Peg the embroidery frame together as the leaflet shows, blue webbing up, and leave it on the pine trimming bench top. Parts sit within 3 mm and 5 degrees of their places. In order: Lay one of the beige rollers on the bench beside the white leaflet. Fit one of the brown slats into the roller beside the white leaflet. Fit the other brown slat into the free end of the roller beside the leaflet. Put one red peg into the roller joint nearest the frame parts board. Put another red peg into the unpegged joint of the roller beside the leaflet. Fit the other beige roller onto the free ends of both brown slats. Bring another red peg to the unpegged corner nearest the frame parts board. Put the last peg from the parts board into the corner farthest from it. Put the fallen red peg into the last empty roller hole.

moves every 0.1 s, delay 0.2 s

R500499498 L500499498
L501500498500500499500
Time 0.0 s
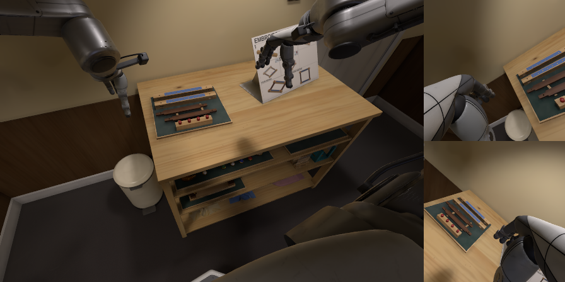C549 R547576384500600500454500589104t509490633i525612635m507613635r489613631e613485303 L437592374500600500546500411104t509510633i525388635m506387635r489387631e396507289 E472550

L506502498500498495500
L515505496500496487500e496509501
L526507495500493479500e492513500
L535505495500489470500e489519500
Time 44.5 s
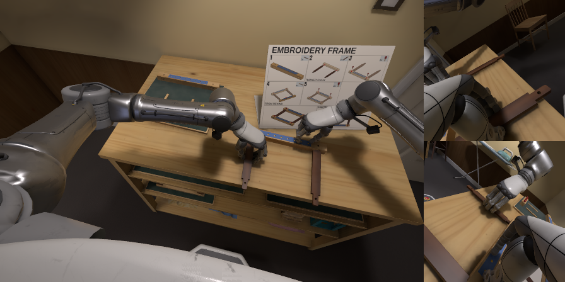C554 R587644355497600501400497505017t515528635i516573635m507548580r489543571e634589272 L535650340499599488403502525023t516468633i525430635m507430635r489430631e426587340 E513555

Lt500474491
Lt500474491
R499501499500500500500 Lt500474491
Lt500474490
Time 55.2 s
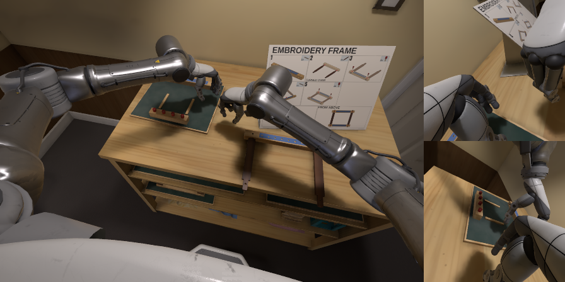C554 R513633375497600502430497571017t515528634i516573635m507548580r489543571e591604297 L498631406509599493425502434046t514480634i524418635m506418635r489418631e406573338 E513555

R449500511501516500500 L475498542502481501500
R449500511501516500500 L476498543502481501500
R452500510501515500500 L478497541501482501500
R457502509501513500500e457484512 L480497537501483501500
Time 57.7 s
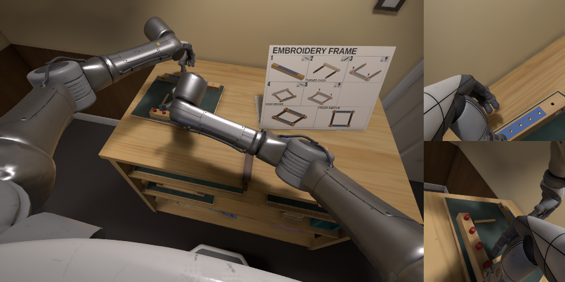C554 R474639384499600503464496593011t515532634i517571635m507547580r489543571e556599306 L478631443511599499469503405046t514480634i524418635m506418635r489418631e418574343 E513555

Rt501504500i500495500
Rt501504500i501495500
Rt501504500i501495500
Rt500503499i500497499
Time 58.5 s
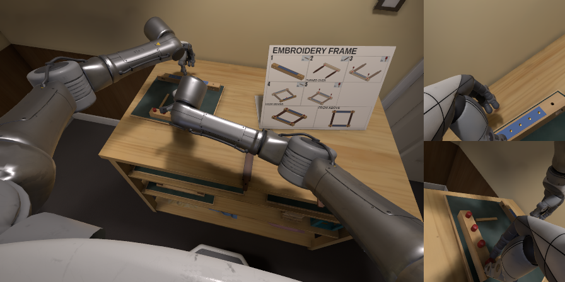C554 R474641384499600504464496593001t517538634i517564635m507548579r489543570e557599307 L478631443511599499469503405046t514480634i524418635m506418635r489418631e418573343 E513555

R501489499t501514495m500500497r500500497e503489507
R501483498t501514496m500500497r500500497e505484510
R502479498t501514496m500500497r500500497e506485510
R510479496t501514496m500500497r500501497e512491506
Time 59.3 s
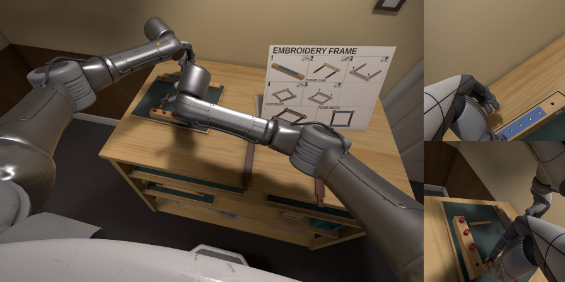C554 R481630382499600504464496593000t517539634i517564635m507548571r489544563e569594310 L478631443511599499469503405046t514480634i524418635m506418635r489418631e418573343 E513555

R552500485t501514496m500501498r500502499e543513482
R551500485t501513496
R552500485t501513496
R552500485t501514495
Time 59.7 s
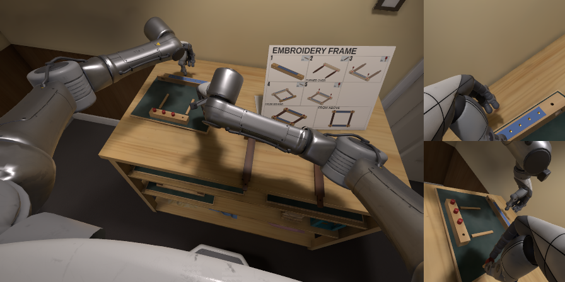C554 R502630376499600505464495593001t517539634i517564635m507549568r489546561e588599302 L477631443511599499469503405046t514480634i524418635m506418635r489418631e417573343 E513555

R552500485t501514495
R552500485500501500500t501514495
R550502485t501513495e540496475
R541508488t501513495
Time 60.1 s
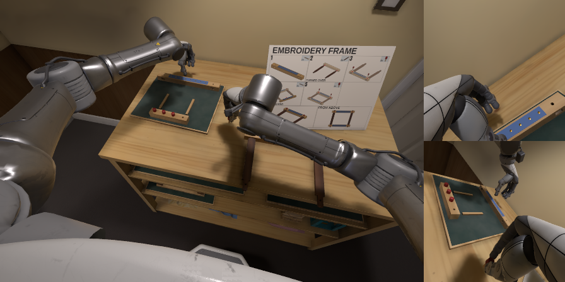C554 R525629370499600505465495593001t517540634i517564635m507549568r489547560e607600291 L477631443511599499469503405046t514480634i524418635m506418635r489418631e417573343 E513555

R530515492t501513496
R516517495t501514496
R505514498t501514496
R501508499500500499500t501514495
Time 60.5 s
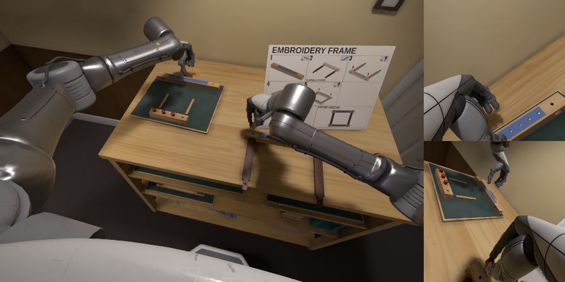C554 R540634366498600505465495594001t517539634i517564635m507549568r489547560e617600283 L477630443511599499469503405046t514480634i524418635m506418635r489418631e417573343 E513555

Rt501514495
Rt501514495
Rt501513496
Rt501513496
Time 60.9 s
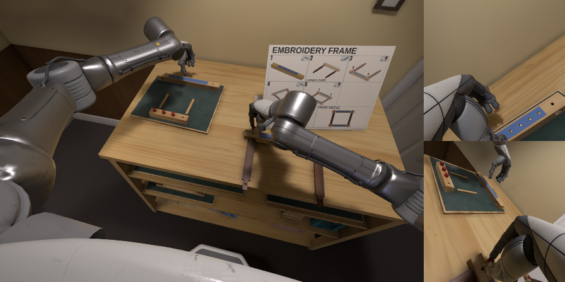C554 R541637366499600505465495594001t517539634i517564635m507549568r489547560e617601282 L477631443511599499469503405046t514480634i524418635m506418635r489418631e417573343 E513555

Rt501514496
Rt501514495
R499499499t501514495
Rt501514495
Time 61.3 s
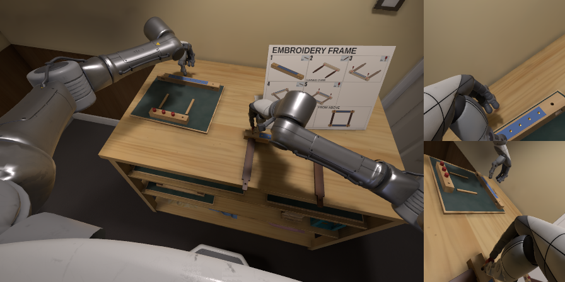C554 R541637366499600505465495594001t517539634i517564635m507549568r489547560e617601282 L477631443511599499469503405046t514480634i524418635m506418635r489418631e417573343 E513555

Rt501513495
Rt501513496
Rt501514496
R502500499t501514496
R503501498499500500500t501514495
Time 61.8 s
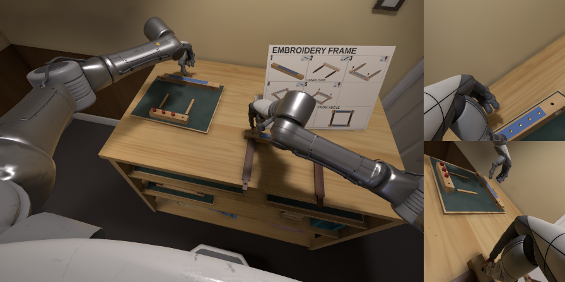C554 R541637366499600505465495594001t517539634i517564635m507549568r489547560e616601282 L477631443511599499469503405046t514480634i524418635m506418635r489418631e417573343 E513555

R503502498t501514495
R502503499t501514495
R501504499t501514495
R500504499t501514495
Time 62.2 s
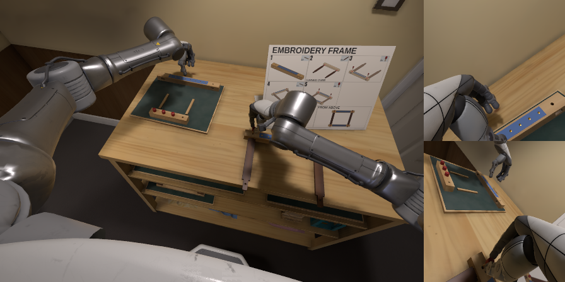C554 R541638365499600504465496594001t517540634i517564635m507549568r489547560e617601281 L477631443511599499469503405046t514480634i524418635m506418635r489418631e417573343 E513555

R500506499t501514495
R500509499t501513496
R501510499t501513496
R501507499t501514495
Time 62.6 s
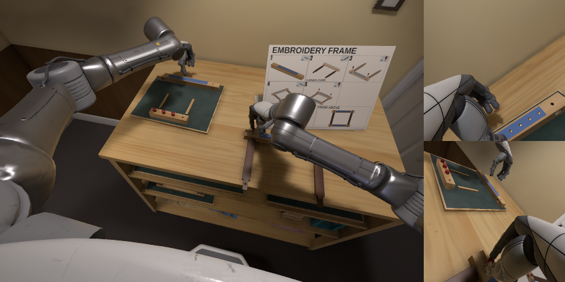C554 R541640365499600504465496594001t517540634i517564635m507549568r489547560e616602281 L477631443511599499469503405046t514480634i524418635m506418635r489418631e417573343 E513555

R500503499t501514495
Rt501514495
Rt500514495
Rt500514496
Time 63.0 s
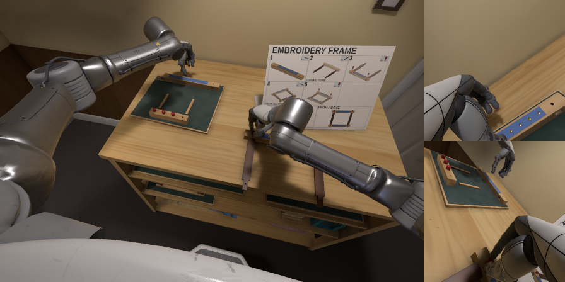C554 R542644365499600504465496594001t517540634i517564635m507549568r489547560e616604280 L477631443511599499469503405046t514480634i524418635m506418635r489418631e417573343 E513555

Rt500514496
Rt500507498i501493498
R500498499t500500499i500500501
Ri500501500
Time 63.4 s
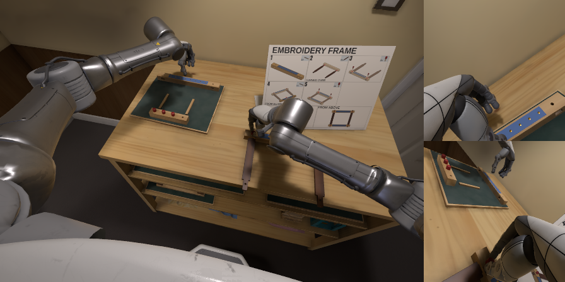C554 R542644365499600504465496594001t517539634i517564635m507549568r489547560e616604280 L477631443511599499469503405046t514480634i524418635m506418635r489418631e417573343 E513555

Rt500499500
R500496499i500500499
R500490499t500499500i500501499
R497482500500499501500t499495500i499505500m500500501
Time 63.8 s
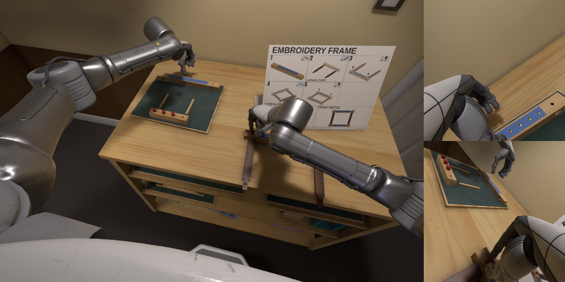C554 R541643365499600504465496594004t516537634i517566635m507549568r489547560e616604280 L477631443511599499469503405046t514480634i524418635m506418635r489418631e417573343 E513555

R492473501t498490499i499509500m500501504r500498505
R480476504500498500500t499491500m500498507r500497507
R463486509500496500500t499495500i500503500m500496506r500497507e476492528
R453495512500494500500m500498506r500499506
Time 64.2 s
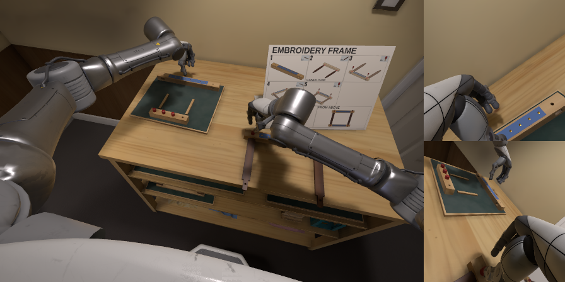C554 R537634367498600504463496593016t515529634i516574635m507549572r489545565e614600285 L477630443511599500469503405046t514480634i524418635m506418635r489418631e417573343 E513555

R451498512500494500500m500500505
R451499512500495500500r500500503
R451499512500495500500
R451499511501494500500m500500502
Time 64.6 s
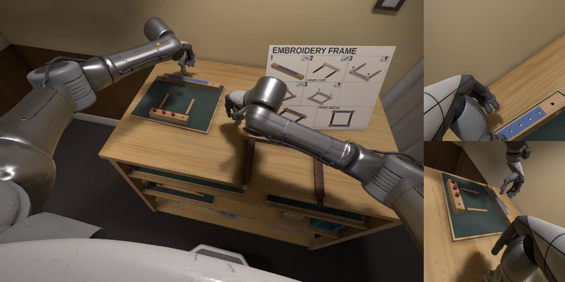C554 R516633373499600503456497590016t515528634i516574635m507547579r489544571e599599297 L477631443511599499469503405046t514480634i524418635m506418635r489418631e417574343 E513555

R452499511501494500500
R452498512501494501500
R452498512501494501500e459489517
R452499512501495501500e457487516
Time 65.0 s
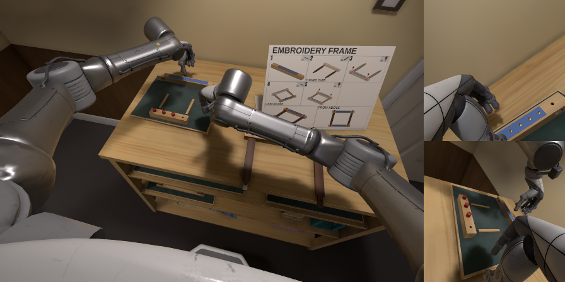C554 R497633378499600502449497586016t515528634i516574635m507547580r489543571e586597304 L477631443511599500469503405046t514480634i524418635m506418635r489418631e417574343 E513555

R452499512501495501500
R455499511501495501500
R459500510501495501500e458485508
R471504507501496500500e470484507
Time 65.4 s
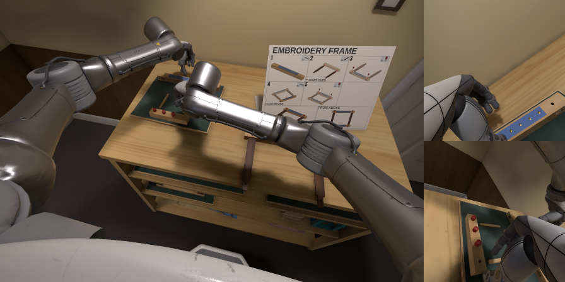C554 R473633384498600502441497581016t515528634i516574635m507547580r489543571e562591312 L478631443511599499469503405046t514480634i524418635m506418635r489418631e418573343 E513555

R487508503e486490504
R498508500501500501500e496498501
Re499500500
hold
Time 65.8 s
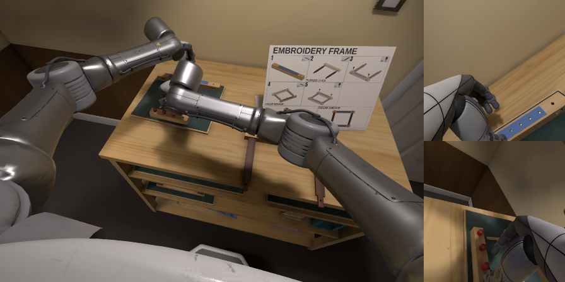C554 R465636387498600503438497578016t515528634i516574635m507547580r489543571e554586314 L478631442511599499469503405046t514480634i524418635m506418635r489418631e418574343 E513555

hold
hold
R501504500t501503500i500498500e497498501
R501509500t501505500i500496500e496497501
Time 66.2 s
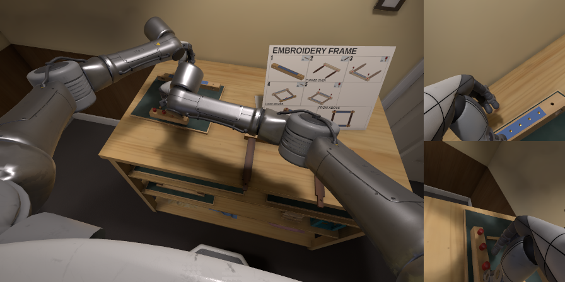C554 R465637387498600503438496579016t515528634i516574635m507547580r489543571e555586314 L478631443511599499469503405046t514480634i524418635m506418635r489418631e418573343 E513555

R501509499e497496502
R501507499t501504500i500496500e497496502
R501503499t501503500i500496500
Rt500503500i500496500
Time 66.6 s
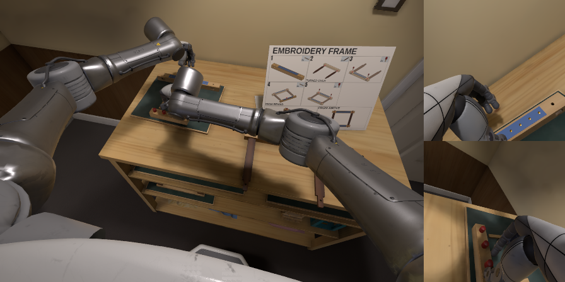C554 R465641387498600503438496579009t516533634i517570635m507547580r489543571e554585315 L478631443511599499469503405046t514480634i524418635m506418635r489418631e418574343 E513555

Rt500503500i500496500
R501499498t500503500i500496500
Rt501504500i501496500
Ri501495500
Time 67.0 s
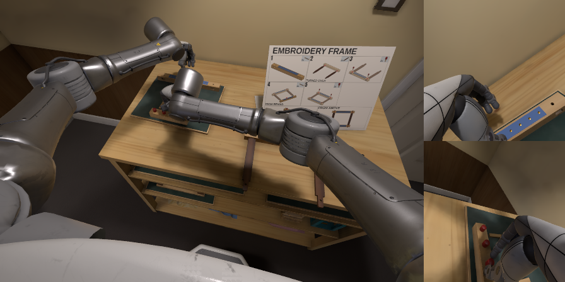C554 R465641387498600503438496579004t516536634i517565635m507547580r489543571e555585315 L478631443511599499469503405046t514480634i524418635m506418635r489418631e418574343 E513555

Rt500502499i500497499
Rt501507497i501492497m500500497r500500498
R501495499t501513495i502488495r500500497
R501489499t501514496i502488496m500500496r500500497
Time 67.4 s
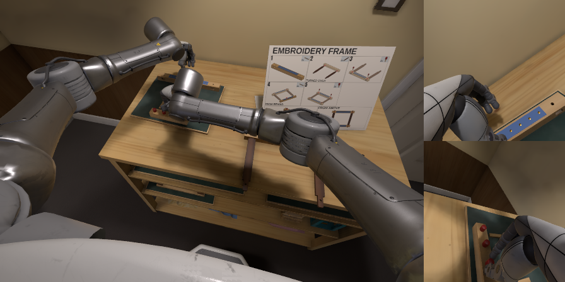C554 R465641387498600503438496579002t516537634i517563635m507547580r489543571e555585315 L478631443511599499469503405046t514480634i524418635m506418635r489418631e418574343 E513555

R501483498t501513496m500500496r500500497
R502479498t501513496r500500497 L501499498
R511478496500501500500t501512496m500500497r500500497 L500503498
R522481494t501512496m500500497r500500497 L500508498
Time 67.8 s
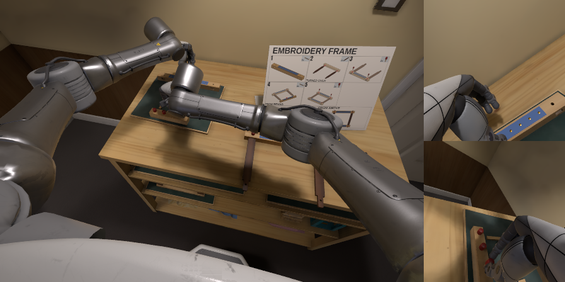C554 R465635387498600503438496579001t517538634i517563635m507547575r489543567e556583316 L478631442511599499469503405046t514480634i524418635m506418635r489418631e418574343 E513555

R536489490500502500500t501512496m500500497r500501497 L500514498
R547496487500503500500t501512496m500500497r500501497e546505495 L499519498
R552500486499503500500t501512496m500500497r500501497e548508491 L499517497
R552501485499503500500t501512496m500500497r500501498e545513486 L500510498
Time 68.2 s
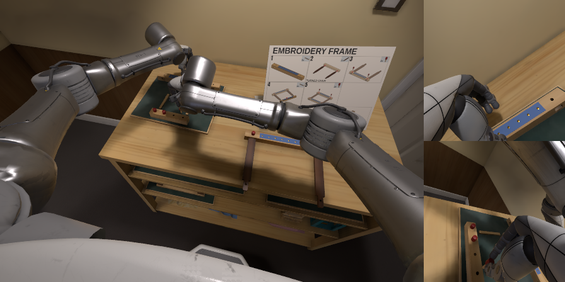C554 R479630383497600504441495581001t517538634i517563635m507547572r489544563e572583315 L477637442511599499469503405046t514480634i524418635m506418635r489418631e419577342 E513555

R551500485499503500500t501512496m500501498 L499504498
R552499486500503499500t501512496m500501498r500502499
R552500486500504499500t501512496
R552500486499504500500t501512496
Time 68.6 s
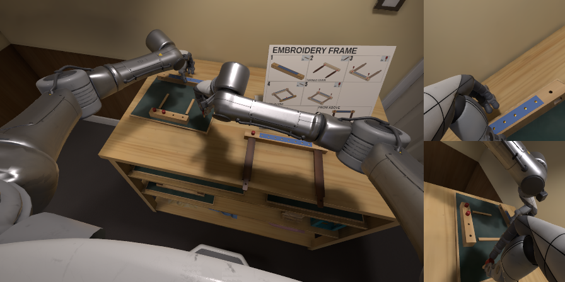C554 R501629377498600504445495583001t517538634i517563635m507548568r489546561e592588308 L476640442511599499469503405046t514480634i524418635m506418635r489418631e419578341 E513555

R553501486499503500500t501512496
R553501485499503500500t501512496e542496476
R552500485500503500500t501512496e540493475
R552500486500503500500t501512496i502488495
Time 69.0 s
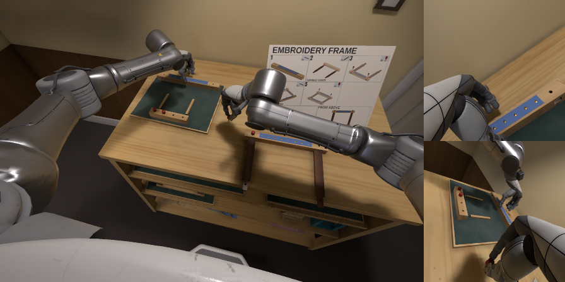C554 R524630371498600504449495586001t517538634i517563635m507548568r489547560e611588297 L476640442511599499469503405046t514480634i524418635m506418635r489418631e419578342 E513555

R552500486499503499500t501512496
R551500486499503499500t501512496
R551499486500504500500t501512496i502488496
R552500486500504500500t501512496
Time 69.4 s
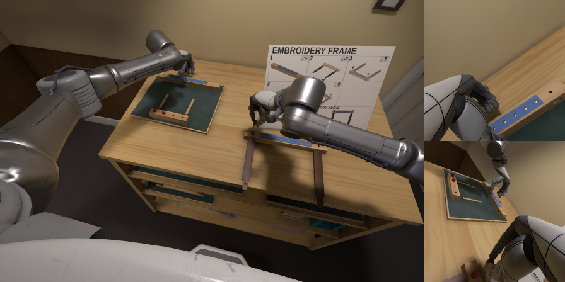C554 R544630366498600504453495588001t517538634i517563635m507548568r489547560e624586287 L476640442511599499469503405046t514480634i524418635m506418635r489418631e419578342 E513555

R551500486500503500500t501512496
R551500486500503500500t501512496
R551499486499503500500t501512496e525479470
R551499486499503500500e522477471
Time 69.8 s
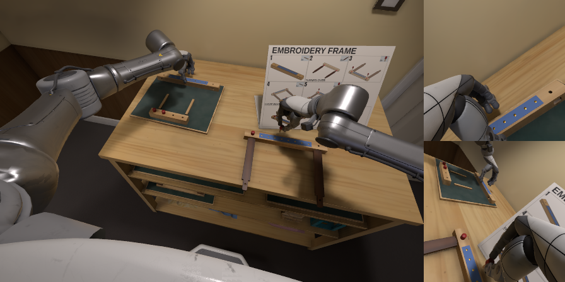C554 R569630360498600505458495591001t517538634i517563635m507548568r489547560e640580268 L476640442511599499469503405046t514480634i524418635m506418635r489418631e419578342 E513555

R550499487500503500500e519479470
R548501487500504499500e516481472
R540508489500503499500
R528515492500502500500
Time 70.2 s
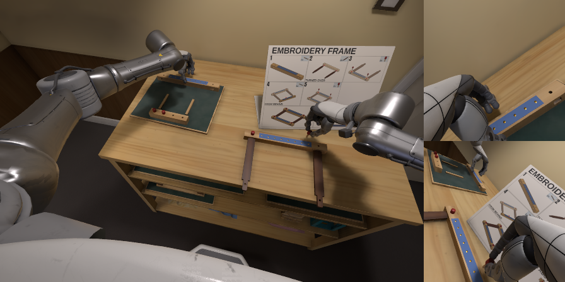C554 R591630354499600505463495593001t517538634i517563635m507548568r489547560e649570254 L476640442511599499469503405046t514480634i524418635m506418635r489418631e419578342 E513555

R515517495
R505514498
R500507499
hold
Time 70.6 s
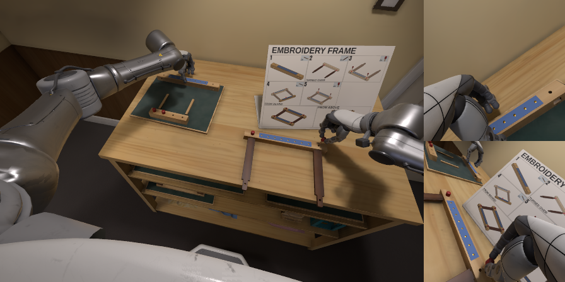C554 R599636352498600505464495593001t517538634i517563635m507548568r489547560e651570249 L476640443511599499469503405046t514480634i524418635m506418635r489418631e419578342 E513555

hold
R499499499
hold
L499499499
L498499499
R498499499
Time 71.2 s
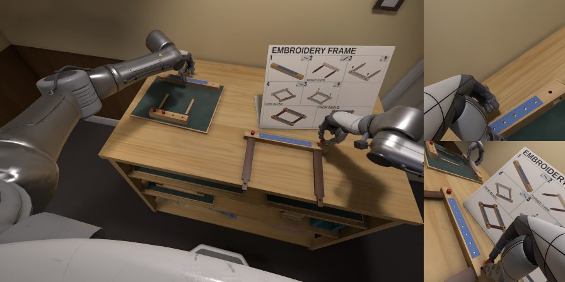C554 R599638352499600505464495593001t517538634i517563635m507548568r489547560e651571249 L476640443511599499469503405046t514480634i524418635m506418635r489418631e419578342 E513555

L499499499
hold
hold
R500500499 L500504498t501497500i500503500m500503500r500503500
R500501499500500499500 L501510498500499499500t501493500i500507500m500506500r500506500
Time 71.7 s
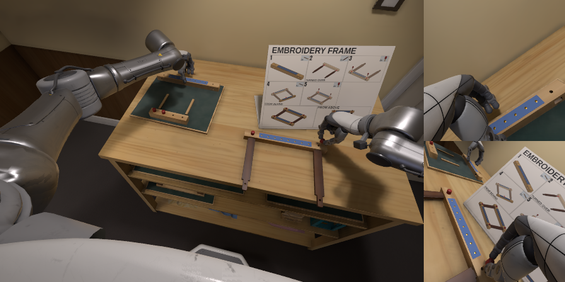C554 R599638352499600505464495593001t517538634i517563635m507548568r489547560e650571249 L476640443511599499469503405046t514480634i524418635m506418635r489418631e419578342 E513555

R500502499 L501511498t502490500i500510500m500509500r500509500
R499503499 L500509498t502489500i500511500m500511500r500511500
R499504499 Lt500499500i500501500m501500500r500506500
R499505499 Lt500496499i500502499m500499500r500504500
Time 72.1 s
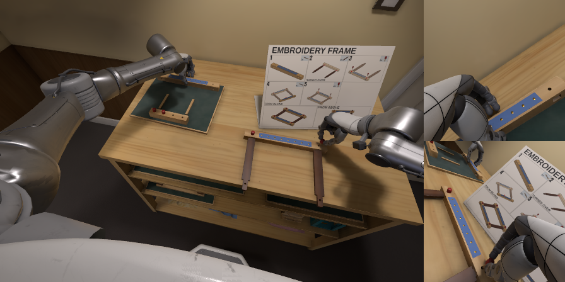C554 R599638352499600504464496593001t517538634i517563635m507548568r489547560e650572249 L476644442511599499470503405034t514474634i524425635m506424635r489423631e420580341 E513555

R500508499 Lt501490497i500505498m500500499r500501500
R500510500 Lt501487497i500506498m500503499r500502500
R500508500 L499499499t501487497i499507498m500504499
R499505499 Lt501488497i499508498r500503499
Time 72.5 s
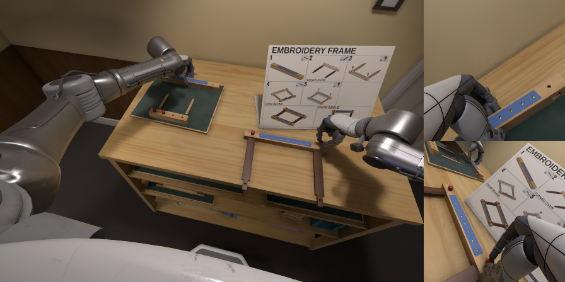C554 R599642352499600504464496593001t517538634i517563635m507548568r489547560e649575250 L476645442511599499470503405027t515471634i525428635m506427635r489429631e420581341 E513555

L499497498t501488497r500504499
L500496498t500488497e502495503
L500496499t500488497r500503499
R500499499 Lt501488497
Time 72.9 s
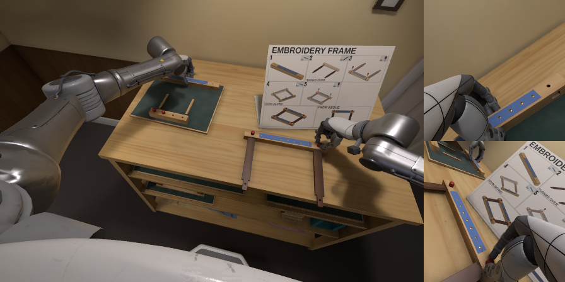C554 R599644352499600504464496593001t517538634i517563635m507548568r489547560e649576249 L476645442511599499470503405026t515470634i525428635m507428635r489429631e420580341 E513555

Lt500488497
Lt500488497
Rt501509497i501491497 L499498498t501484496i499509498m500503499
R499498499t500503499i500497499 L499492498t502475492i499514496m500506498r500504499
Rt500499500i500501500 L500485498t502473491i498516496r500505499
